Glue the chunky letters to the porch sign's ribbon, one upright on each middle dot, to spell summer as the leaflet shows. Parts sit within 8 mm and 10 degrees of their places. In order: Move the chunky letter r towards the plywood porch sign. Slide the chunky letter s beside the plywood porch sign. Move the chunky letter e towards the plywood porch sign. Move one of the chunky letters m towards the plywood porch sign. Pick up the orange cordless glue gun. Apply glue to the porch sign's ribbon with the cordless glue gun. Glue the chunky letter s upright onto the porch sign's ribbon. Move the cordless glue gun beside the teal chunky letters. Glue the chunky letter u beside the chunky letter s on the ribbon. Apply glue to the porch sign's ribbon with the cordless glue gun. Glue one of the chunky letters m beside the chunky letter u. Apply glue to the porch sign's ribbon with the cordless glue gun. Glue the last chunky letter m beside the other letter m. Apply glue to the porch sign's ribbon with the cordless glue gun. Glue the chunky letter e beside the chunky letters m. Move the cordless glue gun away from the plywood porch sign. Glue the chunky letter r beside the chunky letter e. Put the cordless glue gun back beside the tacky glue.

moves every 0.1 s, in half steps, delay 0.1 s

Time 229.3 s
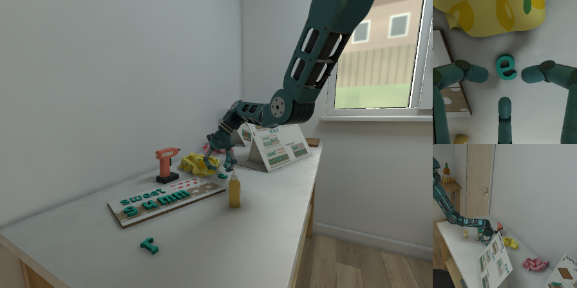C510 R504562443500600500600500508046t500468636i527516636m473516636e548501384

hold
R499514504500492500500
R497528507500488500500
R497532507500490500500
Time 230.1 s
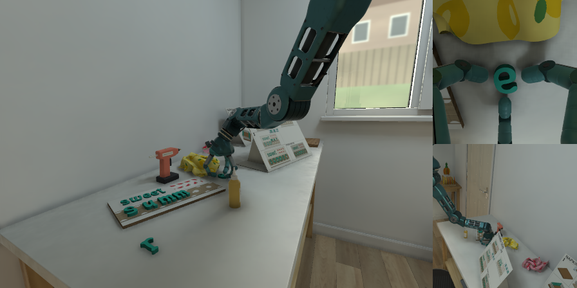C510 R503570443500600500599500515046t500468636i527516636m473516636e546499387

hold
hold
hold
Rt500504500i496497500m504497500
Rt500510500i491495500m509495500
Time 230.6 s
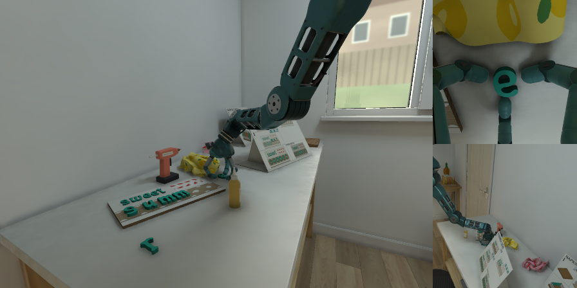C510 R503571444500600500599500515045t500469636i526515636m474515636e546499387

Rt500511500i490494500m510494500
Rt500510500i490494500m510494500
Rt500497499i499500499m500500499
Rt500499498i497498497m502499497
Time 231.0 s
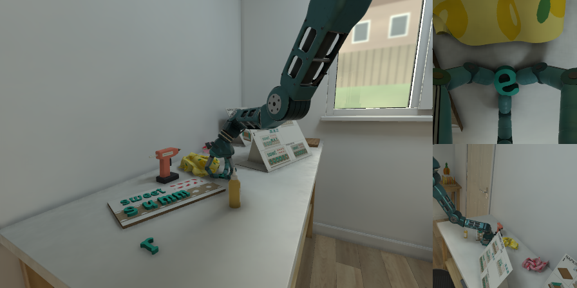C510 R503570444500600500599500515030t500476638i521512638m480511638e546499387

Rt500502496i495497495m504498495
Rt500503498
Rt500505499i495497498m504498499
hold
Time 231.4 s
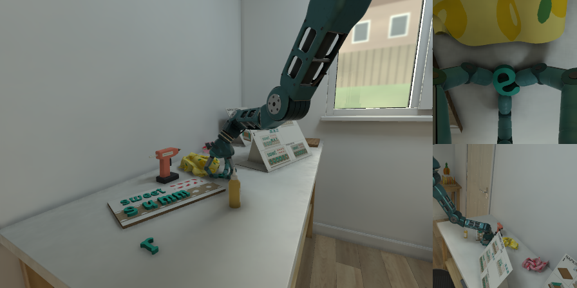C510 R503571444500600500599500515029t500475636i520511636m482510634e546499387

Rt500505498
Ri494496497
hold
R500494500
R500482500
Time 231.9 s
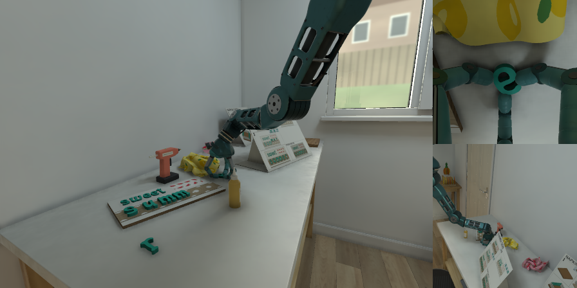C510 R503571444500600500599500515028t500476636i520512636m483510635e546499387

R498472498504500501500
R496466493510502506500i494495496m501499499
R494464483521504512500t500503498i496496497m499500501
R490464476535506517500i496496497m499500501
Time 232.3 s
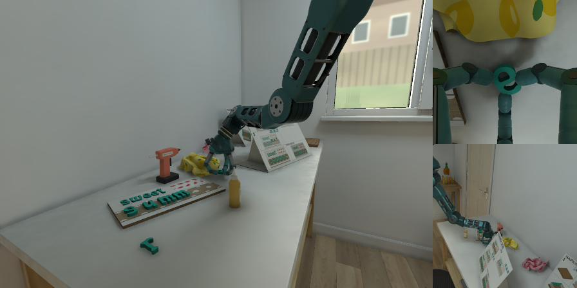C510 R503565443497600505599502514028t500476636i520512636m483510635e549503380

R485466462547506524500t500504498i495495497m500499500
R483466453554508531500i495495497m501498499
R479468445557510532500i495495497m503498498
R476470440552512531500i495495496
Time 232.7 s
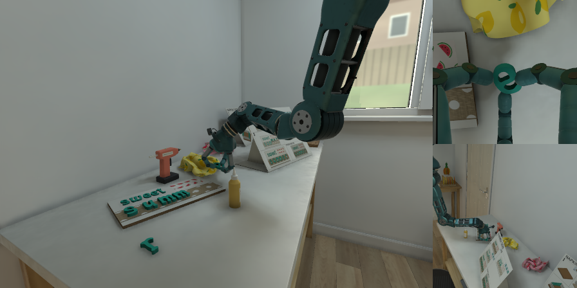C510 R499557436481590538598516511028t500476636i520511636m483510635e560511354

R470478433537514528500i495495497
R462488424516516525500i495495496m501499499
R459502429491514516500i495495496
R461512443473512506500i495495496
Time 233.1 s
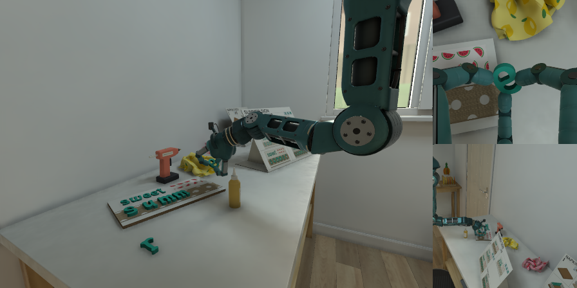C510 R493553424471576558595530507027t500476636i520511636m484509635e568511341

R463522455458512495500i495495496
R467526462447512485500i495495496
R470526466442514478500i495495497m501499500
R470524468443516474500i495495497
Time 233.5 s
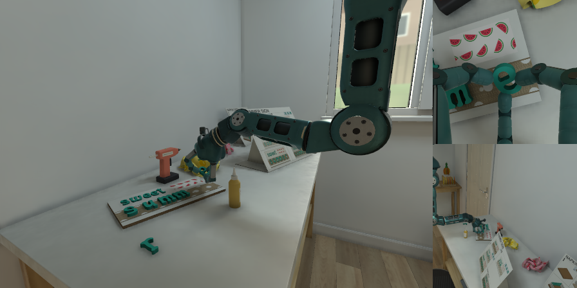C510 R485557413478590538595528490027t500476636i520511636m484509634e565511345

R473518471449516475500i495495497m501499500
R479514478460512478500t500505497i495494496m501499499
R487508487476508485500i495494496m501499499
R494502493488504492500i495494496
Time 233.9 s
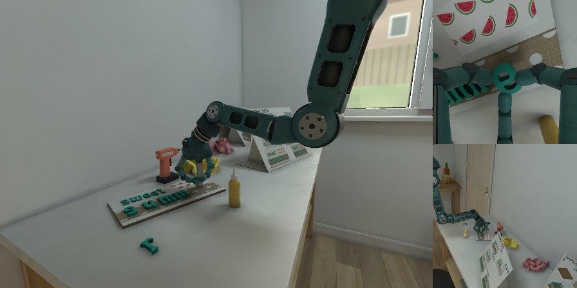C510 R480562405498600503596502473027t500476636i520511636m484509635e549509358

R499500496t500504498i495494497m500499500
Ri495494496m500499500
Ri495494497m500499500
R500506500502500502500i496494496m500499499
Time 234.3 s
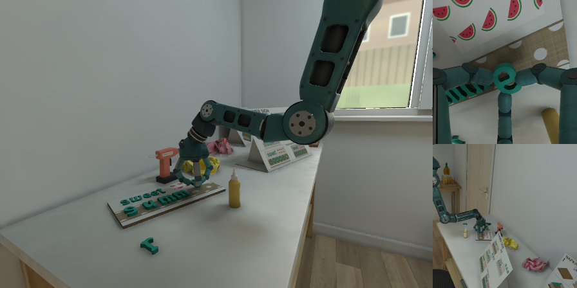C510 R480562405500600500596500472027t500476636i520511636m484510635e548509359

R500518500503502505500i496494496m500499499
R502526500501502506500t500505497i496494496m500498499
R502524500i496494496m500498500
R500518500500500502500t500504497i496494496m500498500
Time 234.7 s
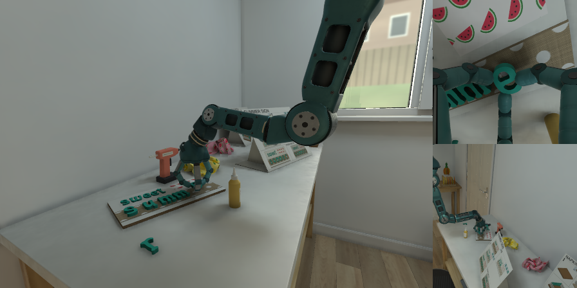C510 R480565405498600501596503471028t500476636i520511636m483510635e550509358

R500514500i495494496m500498500
R500510500i496494497m500498500
Ri496494497m500498500
Rt500504498i496494497m500498500
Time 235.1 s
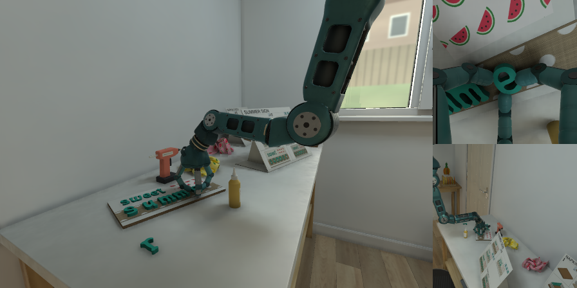C510 R480568405497600501596503471028t500476636i520511636m483510635e550509357

Ri496494497m500498500
Ri496494497m500498500
Rt500502499i498497499m500499500
R500498500t500500499i499500500
Rt500499500i501500500m499501500
R500496500t500498500i502501500m498501500
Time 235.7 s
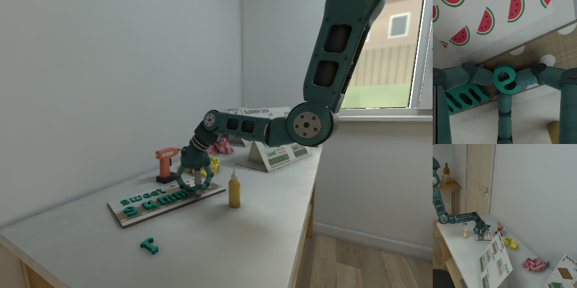C510 R480568405497600501596503471028t500475636i520511636m483510635e550509357

R500492500t500497500i503501500m497501500
R500486500t500497500i503502500m497502500
R500482500t500493502i507504502m491505502
R500476500t500491507i511507509m486508509
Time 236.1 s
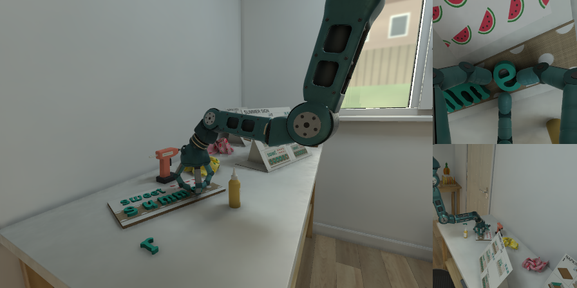C510 R480566405497600501596503471035t500472636i523513636m480511635e550509357

R498468502503496505500t500485516i515508516m484509516
R497460507511488512500t500487514i512507513m489507513
R496458509519480520500i507504507m492505508
R494464512527472527500
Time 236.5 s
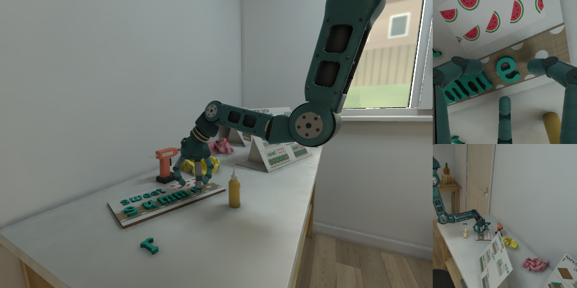C510 R479559406491599506597511477071t500455652i539522652m463521651e553510355

R493470514533466529500
R491476514538466530500
R489480515539468528500
R489484515540470522500
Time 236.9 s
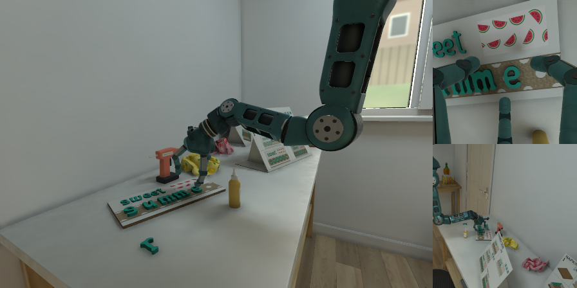C510 R477553409467591524594533505076t500454653i540523653m460523653e561511349

R487488515543470517500
R484490518544470515500
R482494520546470512500
R481494523547468508500
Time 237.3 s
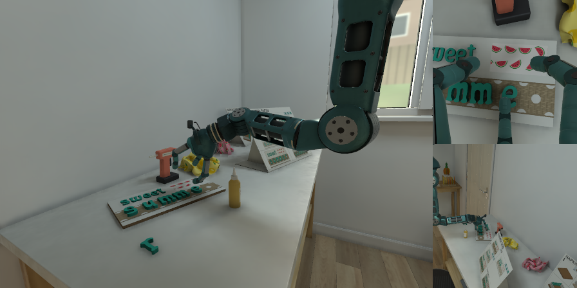C510 R473549413449576541585538536076t500454653i540523653m460523653e563511347

R479496523548468505500
R477496526552470505500
R479498525552472505500
R479498525554474504500
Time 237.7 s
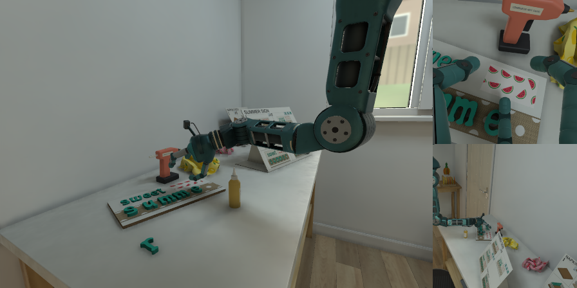C510 R469548417438559551574525562076t500454653i540523653m460523653e561511349

R480500527556478504500
R481500527556480504500
R481498527558482503500
R483498524558486501500
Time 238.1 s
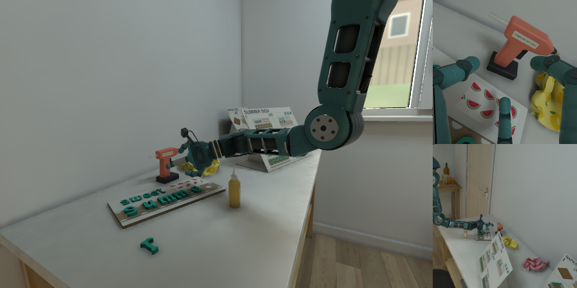C510 R465548423427535559562499578076t500454653i540523653m460523653e558511353

R483498524556488502500
R484498522554492502500
R488498519546494502500
R491498514535496500500
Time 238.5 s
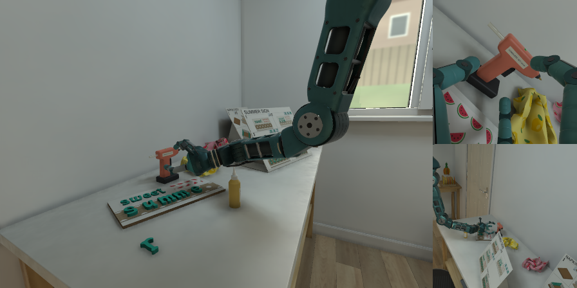C510 R461546429421506561555465575076t500454653i540523653m460523653e553509360

R494496512522500499500
hold
R500498500502500500500
R500500498
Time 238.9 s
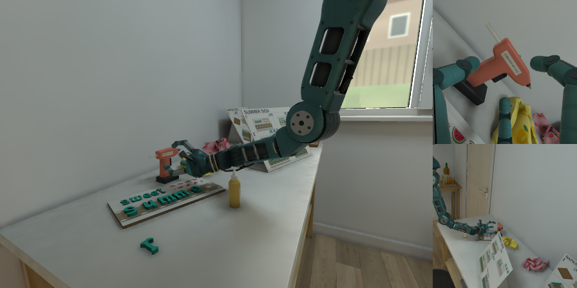C510 R460546431421498561555455570076t500454653i540523653m460523653e552509362

hold
hold
hold
R486500511500502500500t500503499i498499499m502499499
R472500523500504500500i496498499m504498499
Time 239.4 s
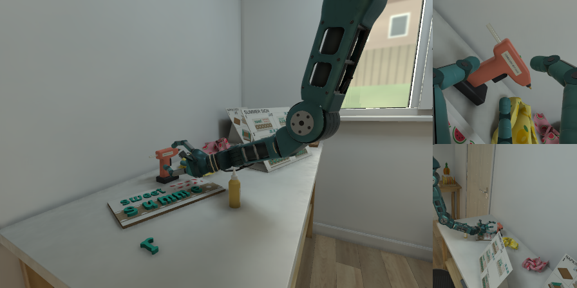C510 R459546431421498561555455570075t500455652i540523652m460523652e551509363

R462498531500504500500t500507499i491495499m509495499
R458500532t500501500i498499500m502499500
R460500532500502500500t500499500i501501500m499501500
R467500526
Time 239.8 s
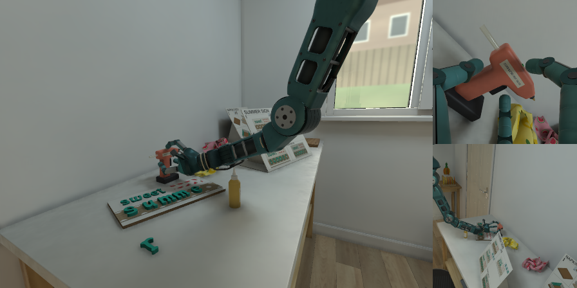C510 R451546438422498563557455569066t500458652i535520652m465520652e542505371

R477500517
R488500511
R495502505
hold
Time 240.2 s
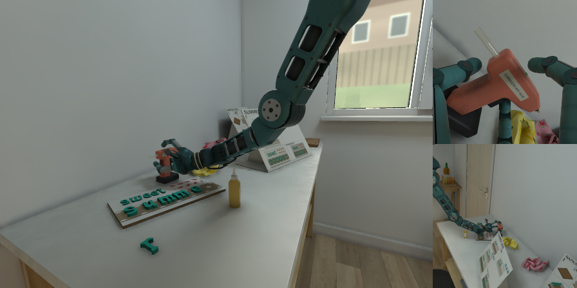C510 R447546441422498563557455569069t500457652i537522652m463521652e539502375

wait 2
Rt500504493i496498493m503498493
hold
Rt500504493i497498493m503498493
Rt500505493i497498493m504498493
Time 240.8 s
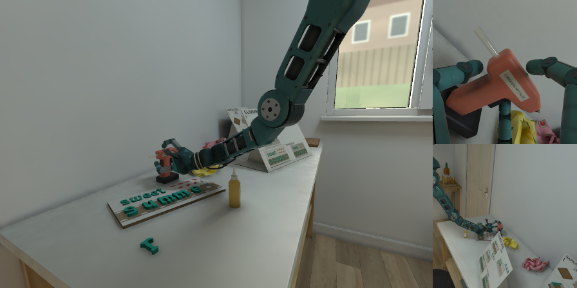C510 R447546441422498563557455569061t500461645i533519645m466519646e538502375

Rt500504495i496498493m504497493
Ri499500500m500500501
R500500498t500501498
Rt500502498
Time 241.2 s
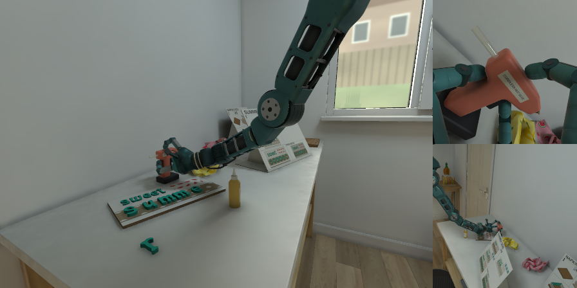C510 R447546441422498563557455569056t500465640i532519641m468519642e538502375

Rt500503497i500500501
Rt500503498
hold
Rt500499503i496498499m504498499
Rt500502502i492495497m509495497
Rt500506500i487493495m513493495
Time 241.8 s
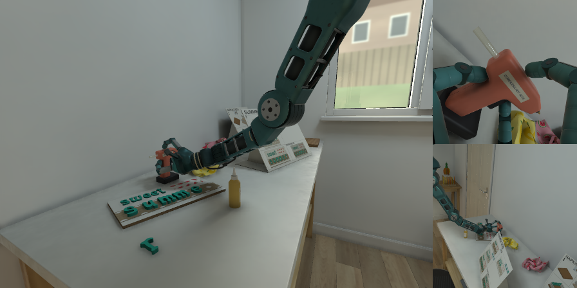C510 R447546441422498563557455569054t500467639i532518643m468519644e538502375

Rt500507497
hold
Ri490494496m508495497
Ri490494496m507495498
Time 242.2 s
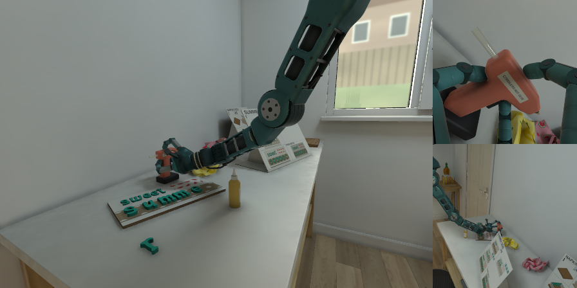C510 R447546441422498563557455569049t500469639i530517642m472516643e538502375

Rt500506498
R502496500i491494496
R500486500
R500474502498500500500i491494496m507495497
R497464503494498501500t500507497i493494497m507495497
